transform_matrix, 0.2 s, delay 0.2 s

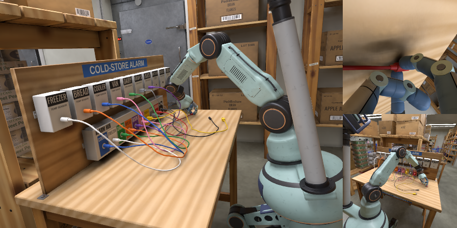R 426 -374 13, -24 -56 -80, -31 -73 61, 18, tips 0 28 100, 11 2 142, -11 2 142. Base. Camera 43 893 371, 37 -89 -26, -93 -36 -8
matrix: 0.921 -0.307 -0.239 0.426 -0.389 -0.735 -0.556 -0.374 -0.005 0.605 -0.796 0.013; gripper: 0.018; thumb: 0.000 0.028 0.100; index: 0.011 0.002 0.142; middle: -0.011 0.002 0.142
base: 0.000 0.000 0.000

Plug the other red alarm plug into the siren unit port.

matrix: 0.984 -0.139 -0.111 0.420 -0.178 -0.784 -0.594 -0.391 -0.004 0.605 -0.797 0.051; gripper: 0.003; index: -0.007 -0.002 0.132; middle: 0.008 -0.001 0.132
